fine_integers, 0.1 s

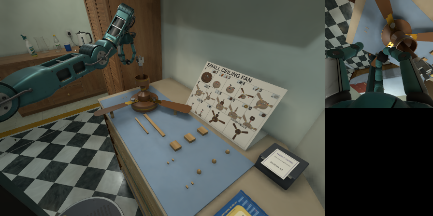R 574 344 283, -2 -2 -100, 1 -100 2, 45, tips 0 -50 153, 18 10 155, -19 11 156. Base. Camera 278 -506 566, 43 69 -58, 84 -54 -2
57416,34417,28312,31254,134,-381,4545,0,-5001,15264,1794,1036,15525,-1935,1117,15609,0,0,0

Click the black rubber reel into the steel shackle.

58813,30689,32824,31256,73,-204,3104,0,-4965,15266,823,481,15134,-881,522,15197,10,0,-1
